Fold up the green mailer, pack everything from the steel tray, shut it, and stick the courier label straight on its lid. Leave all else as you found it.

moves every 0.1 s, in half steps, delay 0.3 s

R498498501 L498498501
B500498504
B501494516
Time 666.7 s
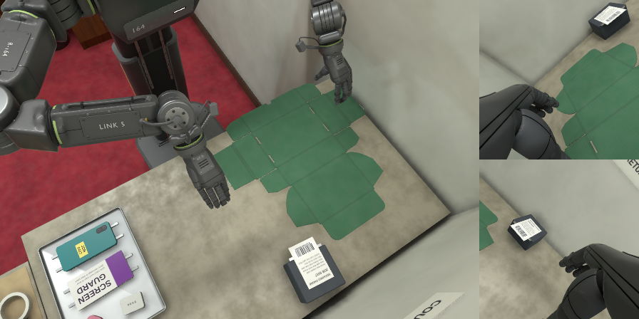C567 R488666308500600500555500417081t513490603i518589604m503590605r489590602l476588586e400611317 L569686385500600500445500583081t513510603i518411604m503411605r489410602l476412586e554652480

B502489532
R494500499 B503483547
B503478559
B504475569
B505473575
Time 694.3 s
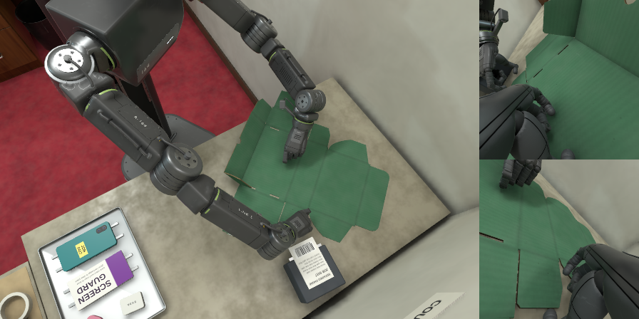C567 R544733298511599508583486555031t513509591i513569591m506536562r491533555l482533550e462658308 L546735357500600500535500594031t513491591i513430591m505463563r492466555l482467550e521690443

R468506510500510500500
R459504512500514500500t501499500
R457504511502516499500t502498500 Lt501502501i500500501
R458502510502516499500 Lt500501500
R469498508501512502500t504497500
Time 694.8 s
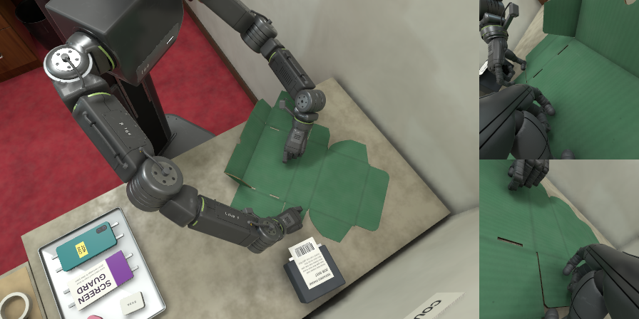C567 R539735301512599507586486550030t511511591i513569591m506536562r491533555l482533550e454654301 L546735357500600500535500594032t513491591i513430591m505463563r492466555l482467550e521690443

R490488503501508502500 Lt499500500
R509482491501500502500t504497500 Lt498500500i499499500
R528482480500494500500 Lt498499500
R531488475500490500500
Rt499501500 Lt498499500
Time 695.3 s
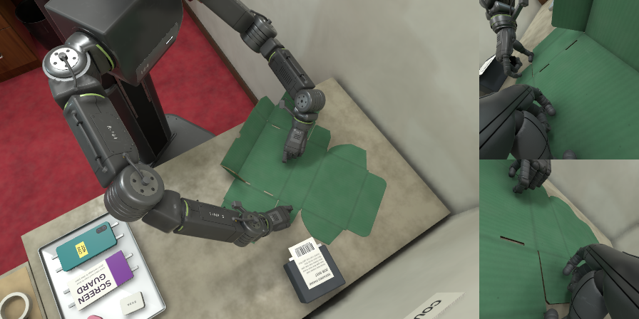C567 R533734302513599506590486542032t513509591i513569591m506536562r491533555l482533550e449649297 L546735357500600500535500594032t514492591i513431592m505463563r492466555l482467550e521690443

R510498493t498501500 Lt497499500
hold
hold
hold
R510514507500496500500 L498514501t496499500
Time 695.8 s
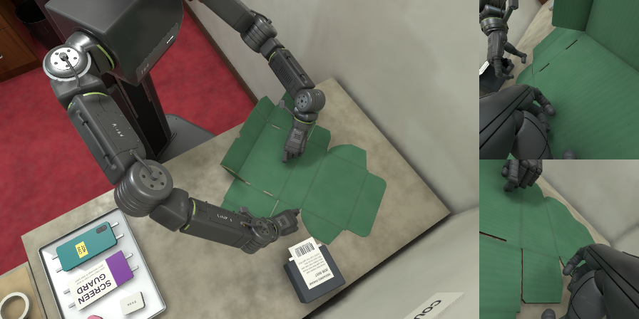C567 R537732298512599507588486546032t513509591i513569591m506536562r491533555l482533550e453652300 L546735357500600500534500594032t514492591i513430591m505463563r492466555l482467550e521690443

R519524513500492500500 L498516501
R522526517
R516514516 L501518502t497498500
R508496511 Li500501500
R503488508 L500518500
R499486496
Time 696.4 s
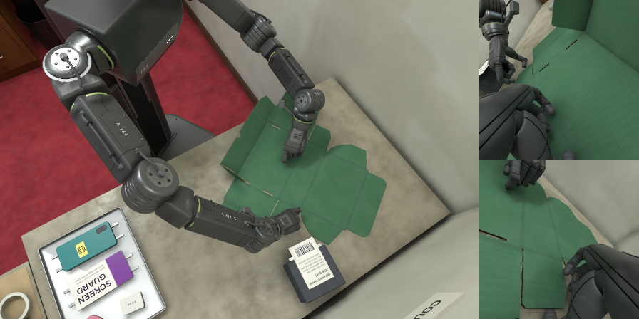C567 R540735300512599507586486549032t513509591i513569591m506536562r491533555l482533550e457656303 L545735358500600500534500594032t513491591i513430591m505463563r492466555l482467550e521690443

R492492486t502502499
R492506486t502502499
R497518492
R506518508
R511510519
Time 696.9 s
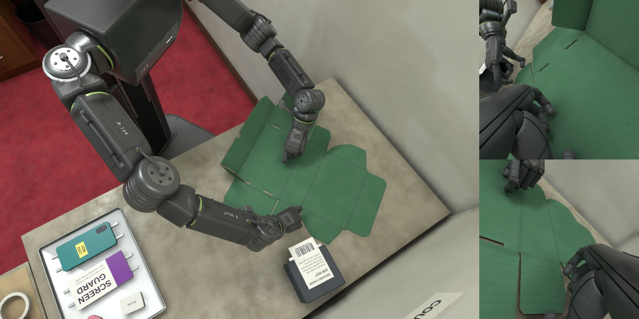C567 R539733300512599507586486549031t513509591i513569591m506536562r491533555l482533550e456654302 L546735358501600500534499594031t513491591i513430591m505463563r492466555l482467550e521690443

R510498517t500499500
R508490514 Lt497500500
R507480510
R505468511
R506458513t503503499
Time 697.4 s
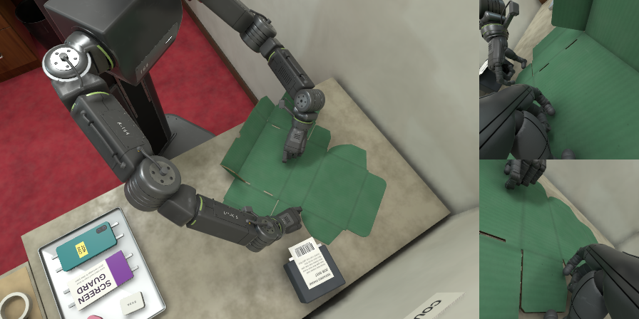C567 R540734301512599506586486549033t511508591i513569591m506536562r491533555l482533550e457655303 L546735358501600500534499594031t513491591i513430591m505463563r492466555l482467550e521690443

R508452519
R513450525t504504499
R518452532t505504499
R521458539
R525466546t504503499 Lt497498501
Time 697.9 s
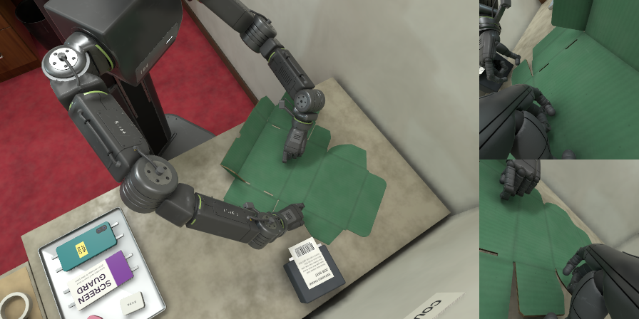C567 R541727302512599507586486549033t510507591i513569591m506536562r491533555l482533550e456648301 L546735357501600501534499594032t513492591i513431591m505463563r492466555l482467550e521690443

R527476552 Lt497498500i500500501
R531488557
R534500562 Li500500501
R535510563t500499500
R538520567
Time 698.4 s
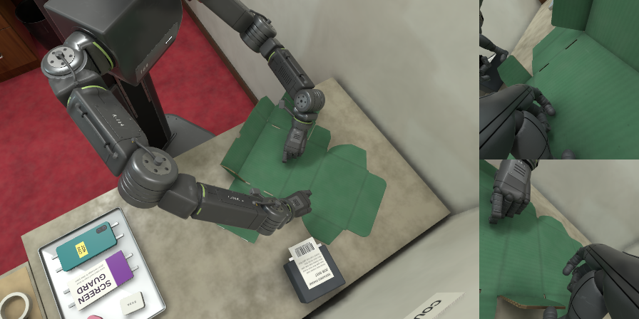C567 R545719311512599507586486549029t515511590i513569591m506536562r491533555l482533550e459641303 L546735358501600500534499594031t513491591i513430591m505463563r492466555l482467550e521690443

R536530568t499498500
R533540560t499498500 Lt497499501
R526548550t499498500
R520548535t499499500 Lt497500501
R512542524t499499500
